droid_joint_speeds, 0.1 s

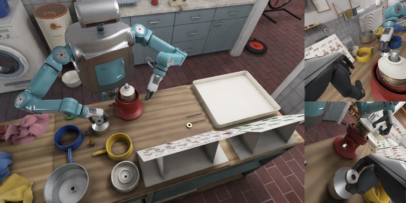R joints 49 57 -36 121 88 -75 -27, 426 -201 895, 0 0 -100, 25 97 0, 42, tips 16 17 124, 24 74 125, 6 75 125. L joints 73 40 -46 117 78 -80 37, 468 83 1005, -21 -28 -93, -81 59 1, 26, tips 16 -19 106, 16 -76 108, 6 -43 74. Torso joints 239. Base. Camera 1018 -246 1767, -51 35 -79, 52 85 4

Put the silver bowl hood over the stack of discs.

[0.00, 0.00, 0.00, 0.00, 0.00, 0.00, 0.00, 0.72, 0.000, 0.000, 0.000, 0.000, 0.000, 0.000, 0.000, 0.000, 0.000, 0.00, 0.00, 0.00, 0.00, 0.00, 0.00, 0.00, 0.73, 0.000, 0.000, 0.000, 0.000, 0.000, 0.000, 0.000, 0.000, 0.000, 0.000, 0.000, 0.000, 0.00]
